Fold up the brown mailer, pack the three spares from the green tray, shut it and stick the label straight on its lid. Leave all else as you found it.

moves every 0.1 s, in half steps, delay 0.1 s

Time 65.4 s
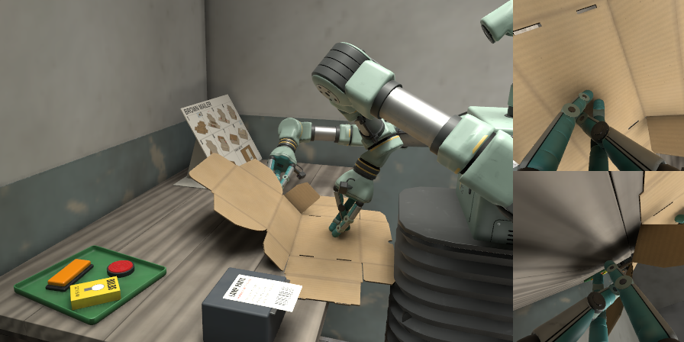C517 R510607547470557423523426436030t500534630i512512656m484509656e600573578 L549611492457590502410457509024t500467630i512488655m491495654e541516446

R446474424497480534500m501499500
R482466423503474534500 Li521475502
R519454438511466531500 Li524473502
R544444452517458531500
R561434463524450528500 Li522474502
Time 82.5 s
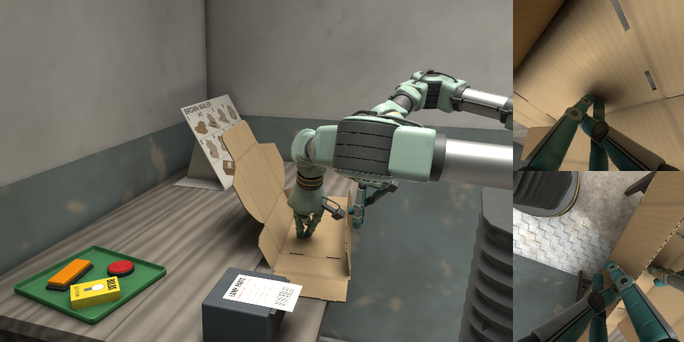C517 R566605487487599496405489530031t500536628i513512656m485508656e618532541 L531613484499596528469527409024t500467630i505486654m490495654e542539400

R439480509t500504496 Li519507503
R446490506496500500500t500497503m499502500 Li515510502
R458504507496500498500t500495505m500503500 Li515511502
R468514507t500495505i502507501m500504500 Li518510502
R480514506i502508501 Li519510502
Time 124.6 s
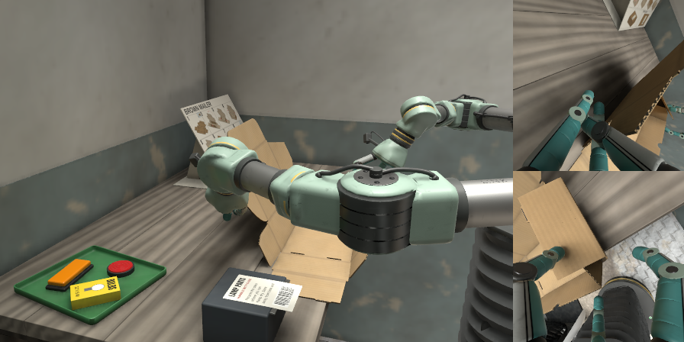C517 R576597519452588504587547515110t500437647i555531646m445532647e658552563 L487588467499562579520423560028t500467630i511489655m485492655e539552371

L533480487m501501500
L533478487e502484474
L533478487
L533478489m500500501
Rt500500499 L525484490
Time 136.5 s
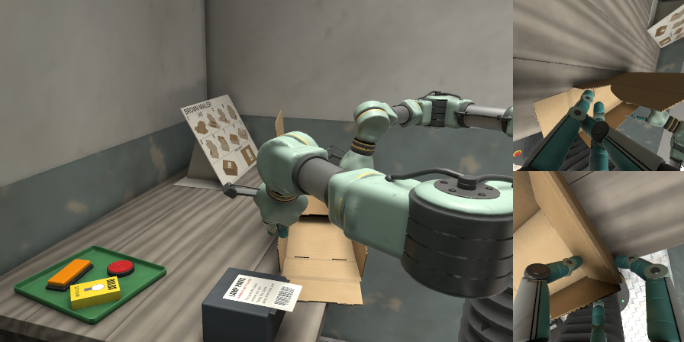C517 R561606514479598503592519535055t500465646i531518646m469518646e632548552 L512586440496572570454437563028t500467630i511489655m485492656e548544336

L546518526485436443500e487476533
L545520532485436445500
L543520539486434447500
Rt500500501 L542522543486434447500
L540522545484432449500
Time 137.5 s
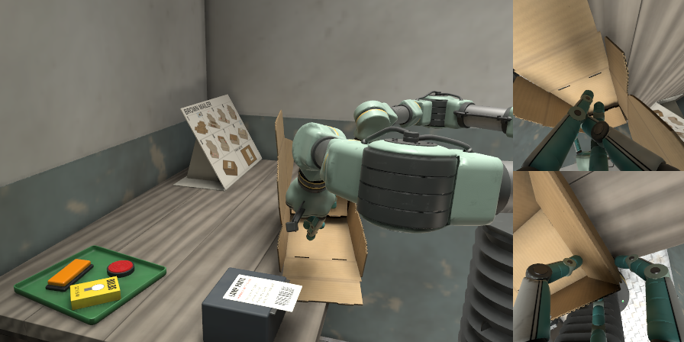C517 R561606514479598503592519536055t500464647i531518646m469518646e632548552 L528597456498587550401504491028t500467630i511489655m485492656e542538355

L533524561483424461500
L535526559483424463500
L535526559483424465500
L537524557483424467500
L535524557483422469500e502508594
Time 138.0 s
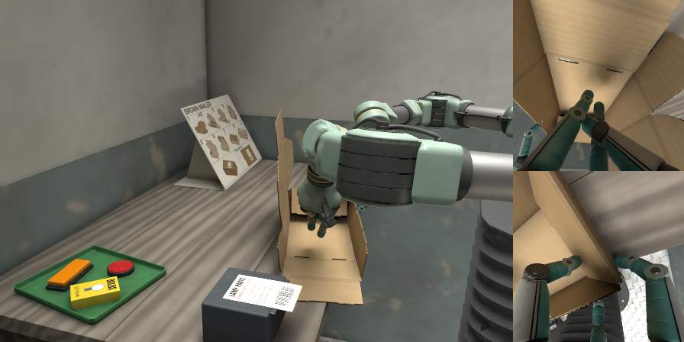C517 R561606515479598503592519536056t500464646i531518646m469518646e632548552 L534603468499592538423524441028t500467630i511489655m485492656e540538374

L534524551486424473500e505506586
L532528548486430477500
L525534534489448483500
L516538519493468491500
L506538505
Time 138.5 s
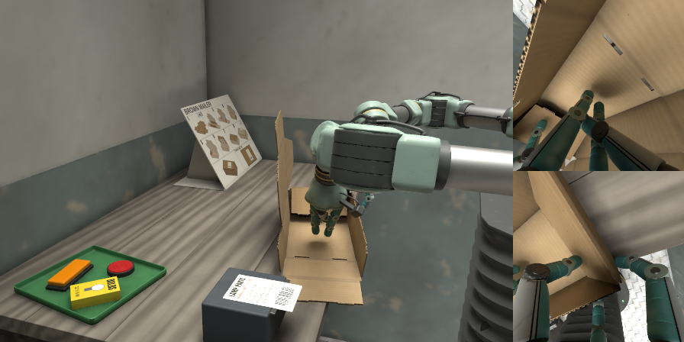C517 R561606515479598503592519535056t500464646i531518646m469518646e632548552 L540609478500596528464526410028t500467630i511489655m485492656e540540390

L502534500
L502528498
L502526498
L502530498i502499500
hold
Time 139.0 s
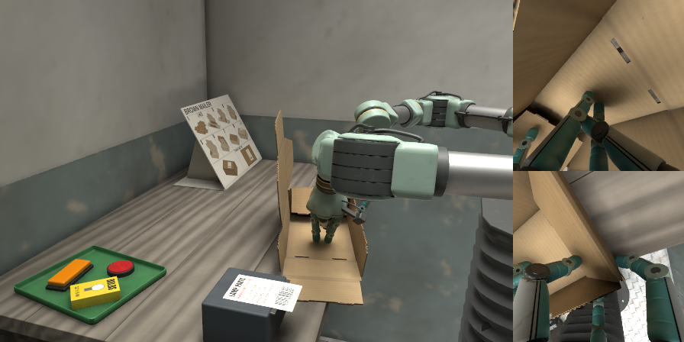C517 R561606514479598503592519535056t500463646i532518646m469518646e632548552 L541613478500596528468527409028t500467630i509488655m485492656e540543392

Rt500501500i499500500 L498528500498500500500i505500501
hold
Li507499501
Rt500501501 Li507499501
R502500502t500504500m502499500 Li507499500
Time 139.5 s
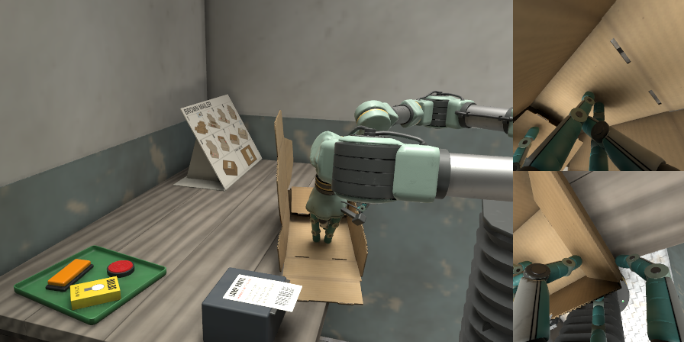C517 R561606514479598503592519535056t500464646i532518647m469518646e632549552 L541613478501596529468528410027t500467630i509488655m485492656e540544392

R504500504t500503499i495498499m504498499 Li508499500
R510500505t500506498i491495498m508495498 Li508499500
R513502507t500508498i488493497m510494497 Li508499499
R515502509t500508498 Li511498501
R517500507t500508498i489495497m507496498 Li512497502
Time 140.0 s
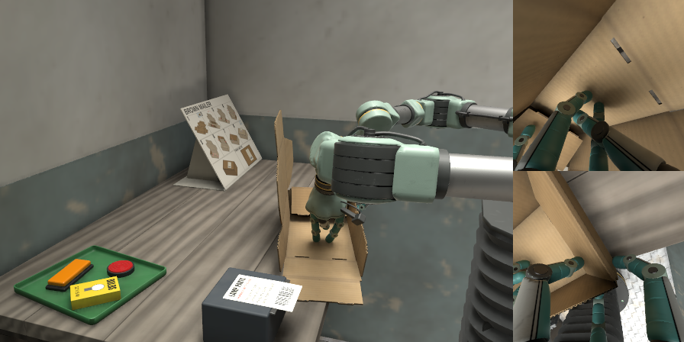C517 R563606515479598503591519536043t500468646i528514646m477513644e633549553 L541613478501596529468528410030t500467630i512487653m485492656e540544392

R517500507500498500500t500505499i492498498m502499500 Li505501502m503502498
R511500507506486501500t500503500i496500499m499500501
R503500510510472505500t500501501i498501500m497502502 Lm501502499
R497500512517460509500i500502501m497502502 Li504501503m497500500
R495500512519456510500t500500501m497502501 Lm498500500
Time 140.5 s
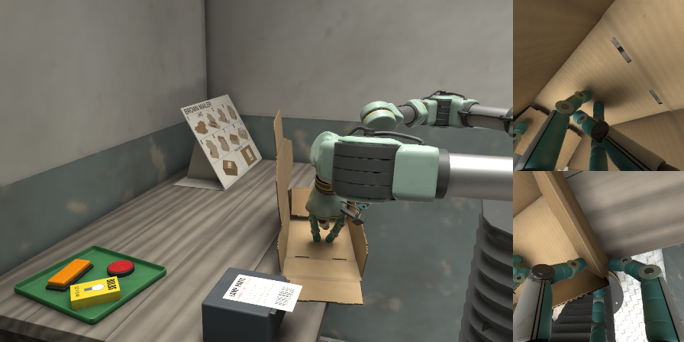C517 R565606517477597504588519544036t500471646i523512645m479512645e635548554 L541613478501596529468528410028t500467630i513487653m487493655e540544392

R493500513519454510500t500495501i506504502m492504502 Li505501503m497499500
R493500513519456510500 Li509499503m499499501
R493498511515462509500t500494500m495503501 Li508500502
Li507501502
R496498502504490502500t500498500
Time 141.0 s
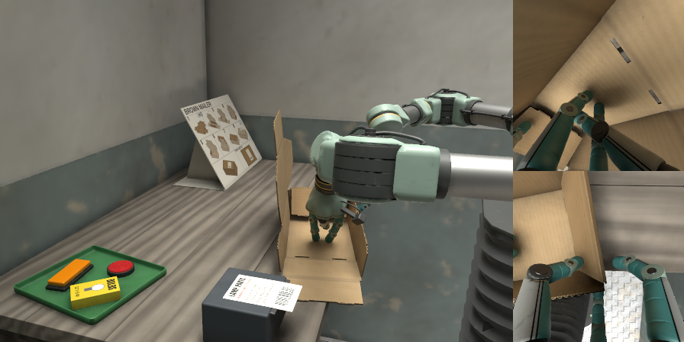C517 R563606519468594508568517571050t500466647i528516647m472516647e638547556 L541613478501596529468528410030t500467630i511488654m484492656e540544392

R498500500 Li507501502
Li507501502
Rt500501500
R500500500500500500500t500502500 L500500500500500500500i506502502
Li508501502
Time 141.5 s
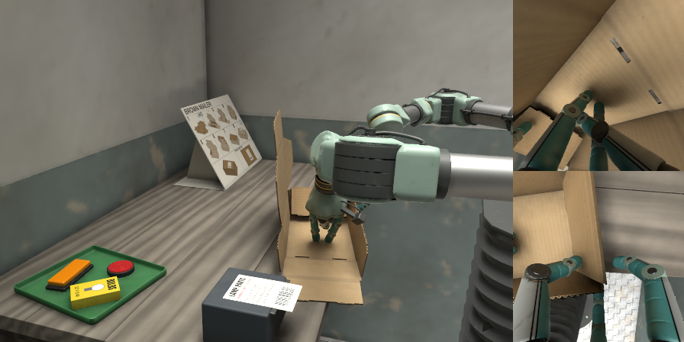C517 R563606519467594508567517573051t500465647i528516647m472516647e639547556 L541613478501596529468528410029t500467630i511488655m484492656e540544392

Rt500502500
Rt500502500 Li505501501
Li503501500
R500496500504492502500 Li502501500
R496496504513470507500 Li503500500
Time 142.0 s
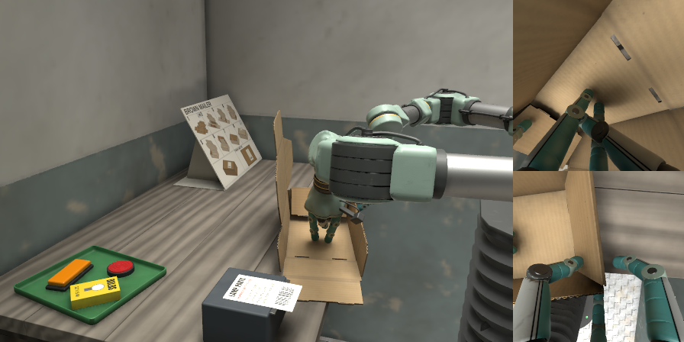C517 R563606519467594508566517573050t500466647i528516647m472516647e639546556 L540613478501595530468529410029t500467630i513490656m484492656e540544391

R491496509521450512500t500502500 Li507498501
R491494509523444514500t500502500
R489494507523446512500 Li506498501
R490494505521452510500t500502500
R490496505519454510500 Li504499501
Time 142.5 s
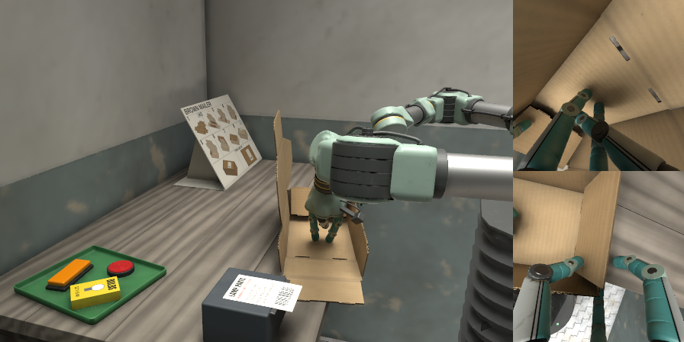C517 R561605521458590508539510592050t500467647i528516647m472516647e642546557 L540613478501595530468529410031t500467630i515488655m484492656e540544391

R490496505519454510500 Li504499501
R482496503517460511500 Li503499501
R460496503511474507500t500502499
R436496503 Li502500501
R418496503
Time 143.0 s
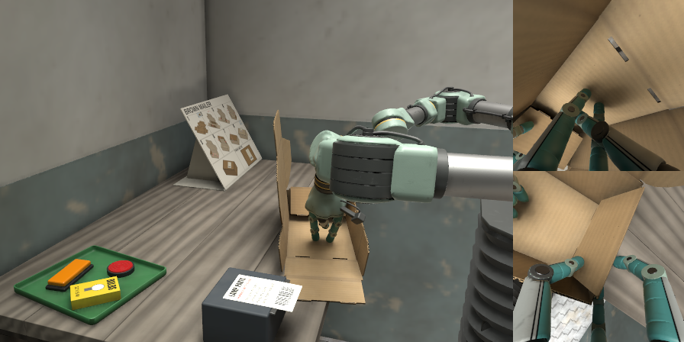C517 R556605522450586505512501599049t500467647i528516647m472516647e644545558 L541613478501596530468528410032t500467630i515486656m484492656e540544391

R412496501
R414494501 Li501501500
R426496502 Li499503499
R452496502
Li501502500
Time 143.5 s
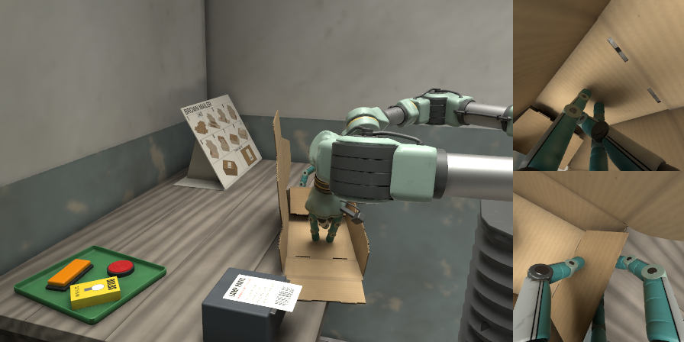C517 R539604522450587505511501599049t500468646i528516647m472517647e632546552 L541613478501595530468529410031t500467630i514486656m484492656e540544391

Rt500501500
R500498498t500500501 Li501502500
Rt500500501
Rt500499500 Li502502500
L502506498i501502500
Rt500500499 L502512498
Rm500499500 L502518498i500503500
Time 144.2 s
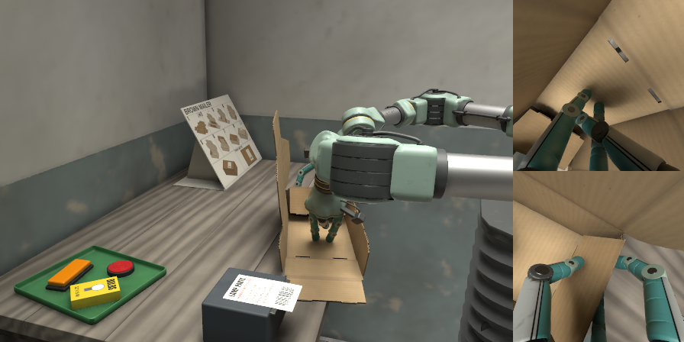C517 R537604523450586505511501599050t500467647i528516647m472517647e630546551 L541613478501595530468529410031t500467630i514487656m484492656e540544391

L500524498
hold
L500524498
Rt500501500 L500524498
Ri500499499m500498500
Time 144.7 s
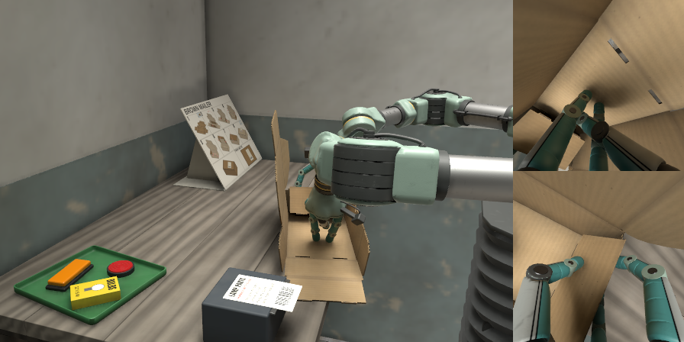C517 R538604522450586505511500599051t500467646i529517647m471517647e630546551 L541613478502595531468530410030t500467630i512486656m484492656e540545391

Li502504500
hold
Li503504500
Rt500501501 Li503504499
R498500500 Li503505499
Rm500497499
Li504504501
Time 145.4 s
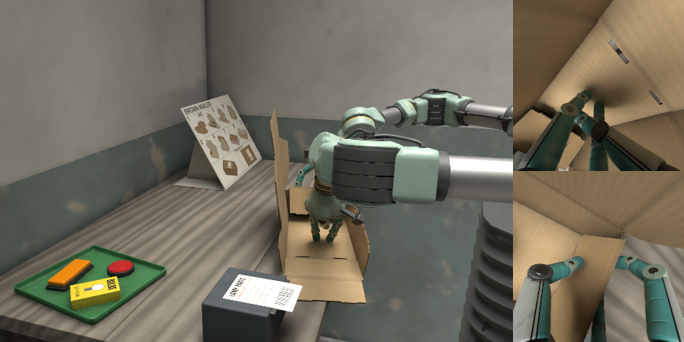C517 R538604522450586505511501599050t500467647i529516646m471517647e629546551 L541613478503595531468530410030t500467630i513486655m484492656e540545391

Li506503501
Rm500498500 Li506504501
Rt500500499 Li504505501
Li505504501
R498502502502498500500t500503499m501499500 Li505505501
R494512504500496500500t500508498i493496498m507496498 Li503506501
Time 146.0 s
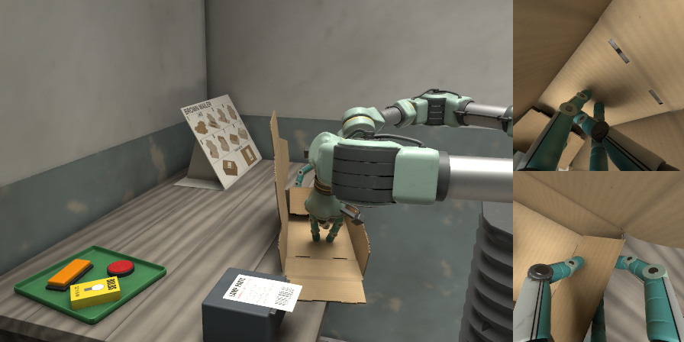C517 R537604522450586505511500599050t500467647i528516646m471517647e629546551 L541613478503595531468530410031t500467630i513486655m484492656e540545391

R490520505500494500500
R492526505500496502500 Li502507500
R494528504500498504500i497497499 Li502507500
R496530504502500506500i499497500m501497500 Li503507500
R497530506i499496500 Li503507500
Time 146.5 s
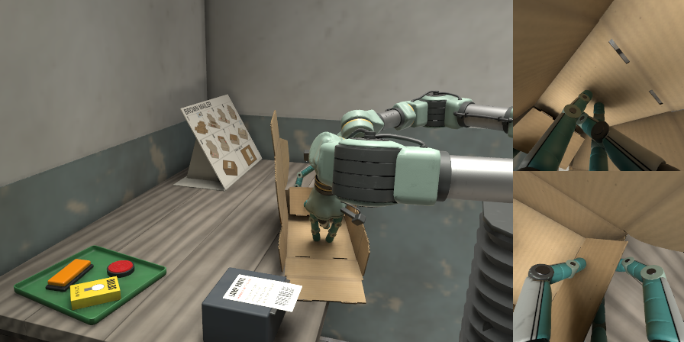C517 R537606523448586504508501600041t500471645i524516645m477515645e630548551 L541613478502595531468530410030t500467630i512487655m484492656e540545391

R499528506i498497499m501497499 Li505507500
Ri498497499
R499526506
Rm501497500
Li504508500
Li505508500
hold
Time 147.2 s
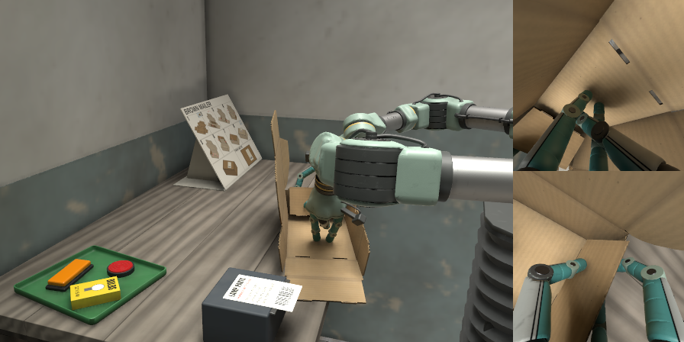C517 R536607522446584503508501600040t500472644i524516645m478516645e630550551 L541613478502595531468530410030t500467630i512487655m484492656e540546391

R499526508
R499524510
Li505509500
R499522512
R499520512
R499518512 L498524498
R499516512
R499514512 Li505510500
R499514512
R499512514 Li505510500
R499510514
R497508514i499498500
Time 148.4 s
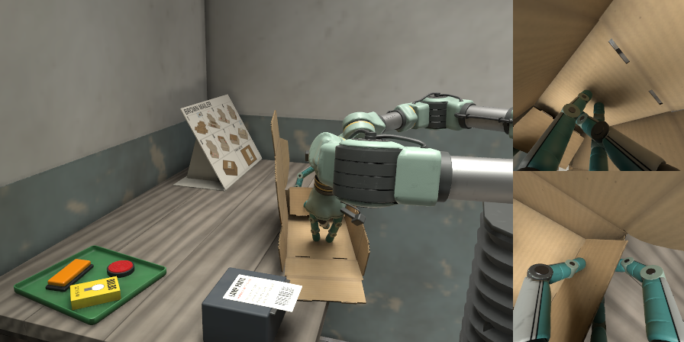C517 R536606523446584503507501600040t500470645i523515645m477514645e631549551 L541613478502595531468530410030t500467630i512487655m484492656e540546391

R497506512
R497506512t500506499 Li505511500
Ri500499500
R497506512
Ri499499500 Li505511499
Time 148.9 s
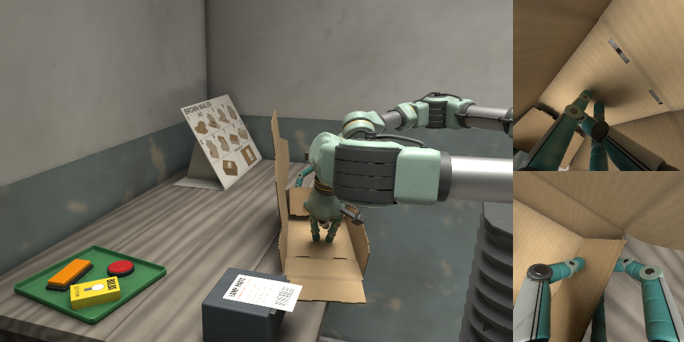C517 R537606523447585503507501600040t500469646i523514645m478513645e631549551 L541613478502595531468530410030t500467630i512487656m484492656e540545391

Rt500506499 Li504512499
Li505512499
Li506511499
hold
R497508512
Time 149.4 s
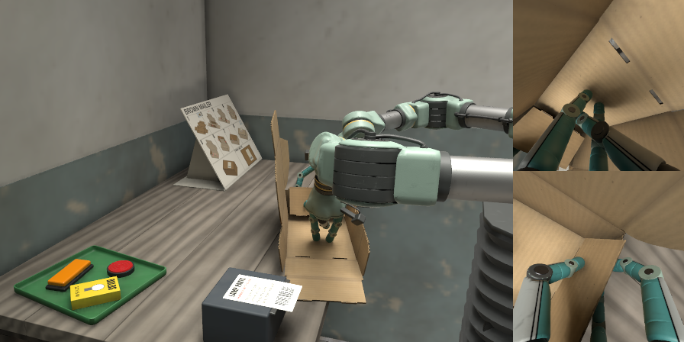C517 R537606523447585503507501600040t500468646i522513645m478513645e631549552 L541613478502595531468530410030t500467630i513487655m484492656e540545391

Li504512499
R499506512 Li507511500
R499502512
R497496512
R497492512
R497490510
hold
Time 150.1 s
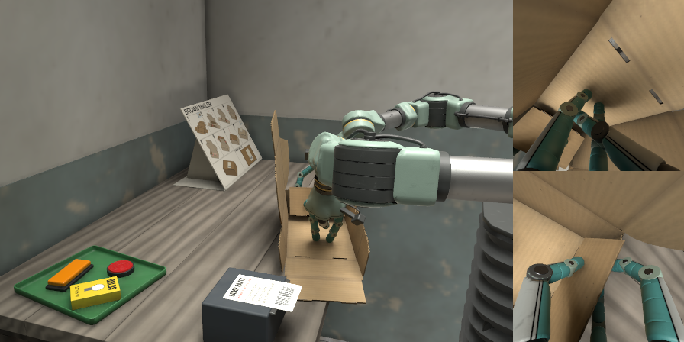C517 R537606524447585503507501600040t500467646i522513645m478513645e631548552 L541613478502595531468530410030t500467630i514487655m484492656e540545391

Li506511501
hold
Li503512500
R501498508 Li506511500
R500500500500500500500 L500498500500500500500i505511499
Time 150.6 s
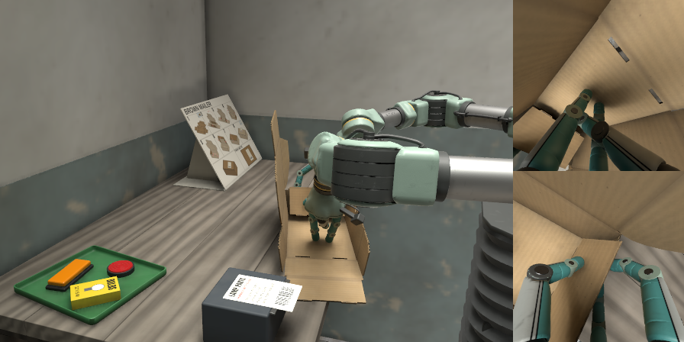C517 R536605524447585504508500600040t500467646i522513645m478513645e631548551 L541613478502595531468530410030t500467630i513488656m484492656e540545391

hold
hold
Li504507500
Rt500506499 Li503507499
R502496506 L504502496i502506499
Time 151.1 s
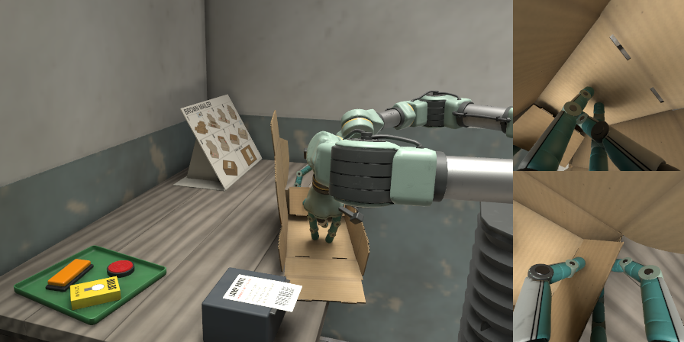C517 R536605524447585503507501600039t500469646i522513645m478513645e631547552 L540613479503595532469531410030t500467630i516493656m484492656e540545391

R503496512502502500500 Li504505500
R503496514 Li502505499
Li501504500
R503498508502502502500 Li501502500
Li501501500
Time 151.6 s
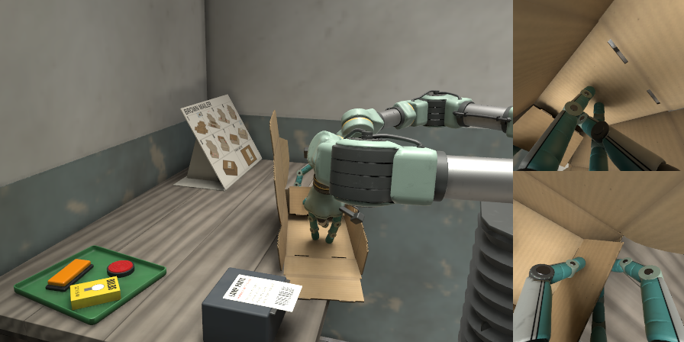C517 R536605525447585504508500600038t500469646i522514645m478513645e631547552 L540612479503595532468531410029t500467630i516495655m484492656e540545391

Li501499500
Li501499500
Li501498500
Rt500507498i498497499m502498499 Li500498500
Li500497500
Rt500507498 Li499497500
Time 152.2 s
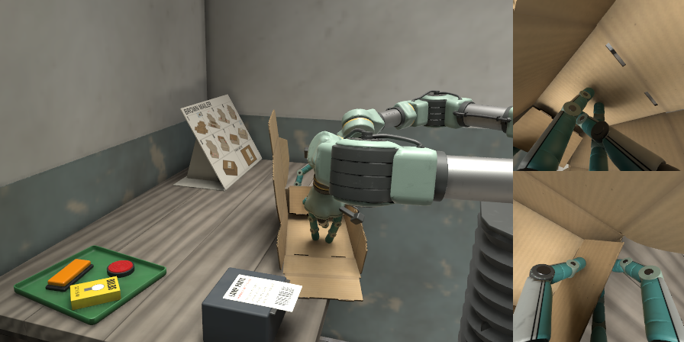C517 R536605525447585505508500600038t500470646i521514645m479513645e631547552 L540613479503595531468531410029t500467630i514491655m484492656e540545390

Rt500508498i497496498m503497499 Li499496500
Rt500509498i495496498m504496499 Li498497500
R502494498i494495498m506495498
R502490498t500510497i493494497m507494497
R502488498t500511497i492493497m508493497 Li499499500
Rt500512496i491492496m509493496 Li500498500
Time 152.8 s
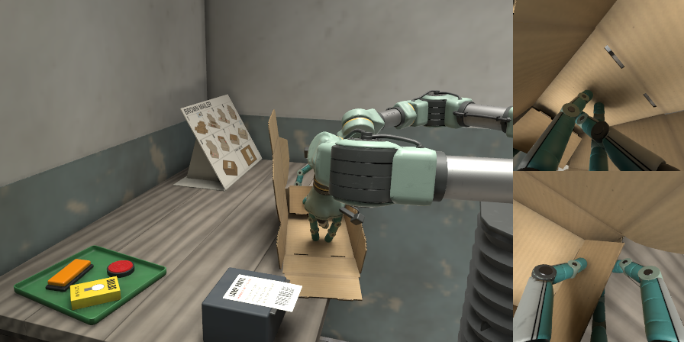C517 R536605526447585505508500600035t500472646i520514645m480513645e632547552 L541613479503595531468530410029t500467630i512488655m484492656e540545390

Rt500513496i490492496m510492496
Rt500515495i490491495m510491495
Rt500516494i490490494m511490494 Li500499500
Rt500517494i489489494m511489494 Li500500501
Rt500517493m512489493
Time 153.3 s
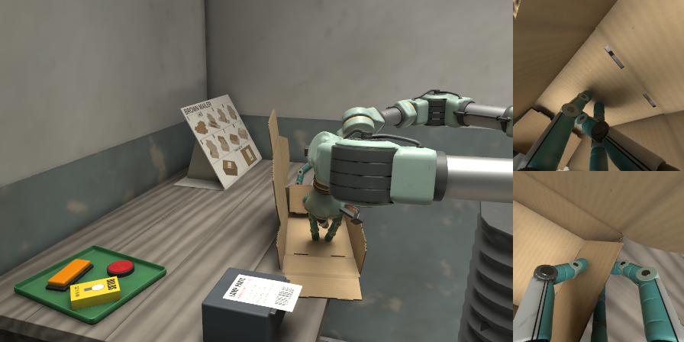C517 R536604526447585505508500600030t500474647i517513644m483513644e632547552 L541613479503595531468530410029t500467630i511487655m484492656e540545390

Rt500518493i488488493m513488493 Li501500501
Rt500519492i487487492m513487492 Li500501500
Li503499500
Rt500521491i487486491m513486491
Ri486488491m514488491
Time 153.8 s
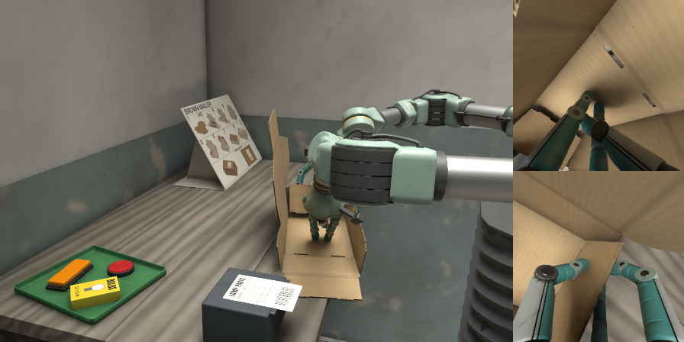C517 R536604526447585505508500600027t500474647i515512644m485512644e632547552 L541613479503595531468531410029t500467630i511488655m484492656e540545390

R500498498500502502500t500510496i494493496m506493496 L502508498i503499500
R498498496500502504500t500499500i501500500m499500500 L502520498i503500501
R494500497501502510500t500498500i503500500m498500500 L502524498
R488502495501502518500t500497500i504501500m497501500 Li504500501
R488506495502502520500t500497500i505501501m497500500
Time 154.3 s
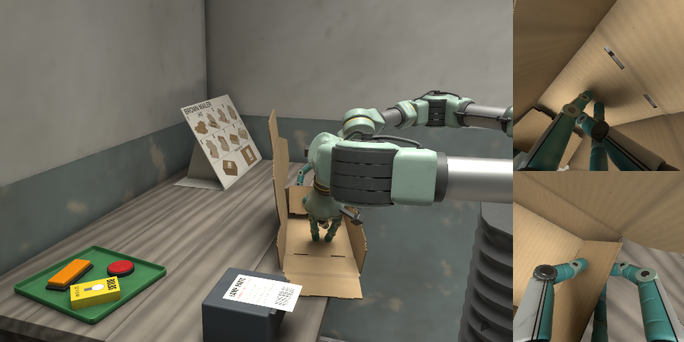C517 R536604525445584505509500600031t500472647i515514644m484514644e632547552 L541613479503595532468531410029t500467630i510487655m484492656e540546390

R490508497502500522500t500497500i505500501m497500500 Li507500501
R494512497501500516500 Li508501502
R498514498t500499500i504499500m498498500 Li507502502
R500514498
R500516496 Li509501502
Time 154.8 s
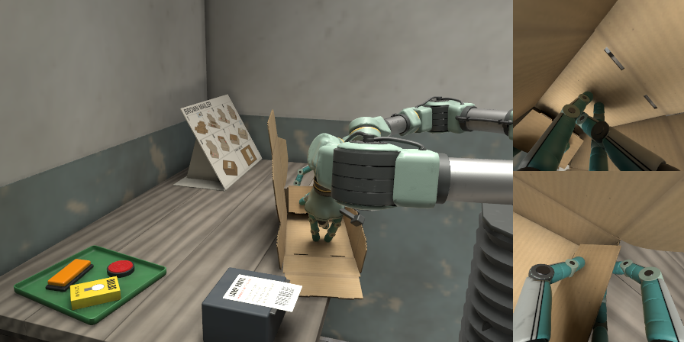C517 R534605525435576506510500600039t500468647i519516644m480517644e634552553 L541613479503595532468532411028t500467630i510487655m485492656e540546390

R500516496i501498500m498497500
R500518494 Li509502501
R500518494i500497500m498496500 Li510502501
R501518494t500500499
R501516494i499497500 Li510502502
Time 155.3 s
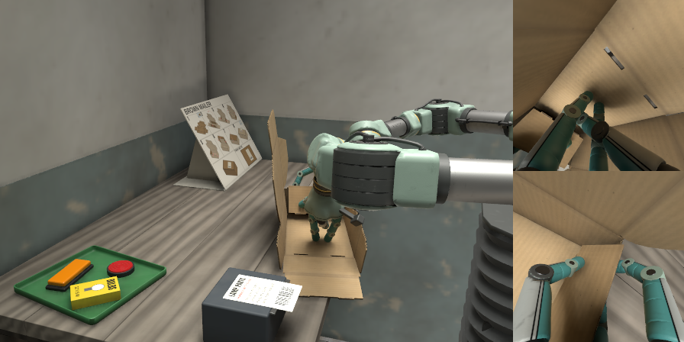C517 R534607525434575506510500600041t500468647i522517644m481517644e634554553 L541613479503594533468532411029t500467630i510487655m485492656e540546390

Rm497495500 Li508503502
Ri504497501m494496502
R501512494t500504499i499495500m498495501 Li510502502
Rt500507499i495494499m502493500 Li512502502
Ri494494498m504492499
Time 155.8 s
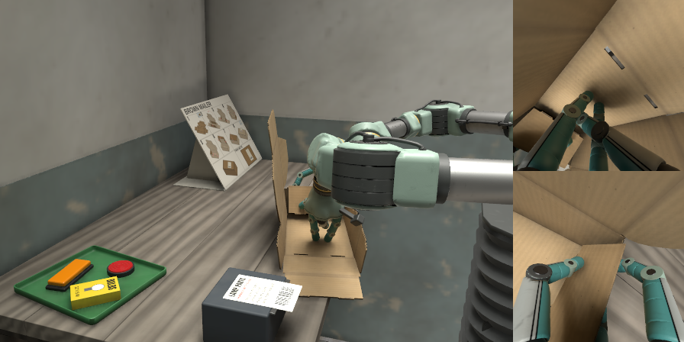C517 R534607525434575507510500599042t500467646i523516645m480517645e634554553 L541613479503594533468532411028t500467630i510488655m485492656e540546390

Rm503493499 Li513501502
Rt500504499i497495499m501494499
Rt500502499i498497499m500496499
R501508494500500502500t500501500i500499500m500499500 Li512502502
R502508496500500504500t500499500i501500500m499500500 Li513502503
R502508496501500508500t500497500i502501500m497501500
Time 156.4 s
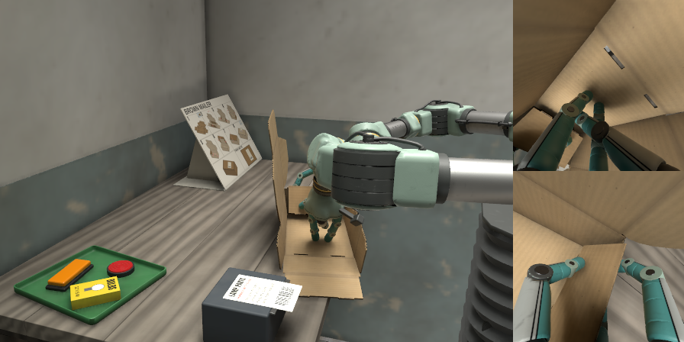C517 R534607525434575507510500599041t500469646i522517645m481517644e634554553 L540613479503594533468532411029t500467630i511488655m485492656e540546390

R502508496501498508500t500496500i503500500
R502508496501498508500i502500500 Li514502502
R502508496501500508500m497499501
R502508496i502499500m497499501 Li515502502
R502508496
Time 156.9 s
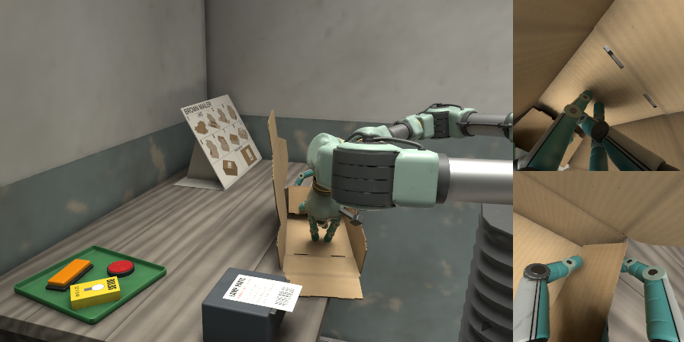C517 R534608524430571506509500600047t500465646i525519645m480520644e636557554 L540613479503594533468532411029t500467630i511488655m485492656e540546390

Rm497498501
hold
R502508496502502502500i502498500
Rm498498500 Li515502502
hold
R502508496500502502500i501498500m498498500
